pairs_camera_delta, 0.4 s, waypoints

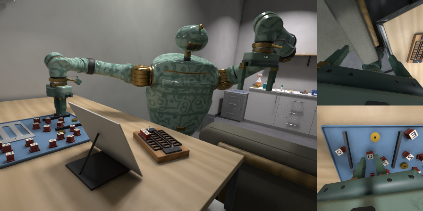R -431 30 780, -6 97 25, 88 17 -44, 25. L 353 -68 648, -6 97 24, -98 -2 -20, 110. Base. Camera 301, 6 -97 -24

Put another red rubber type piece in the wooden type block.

R: position x=-2 y=+23 z=+6 rotation rx=+0.1 ry=-0.3 rz=+0.0 | L: position x=+0 y=+0 z=+0 | base forward=+0 left=+0 turn_left=+0.0
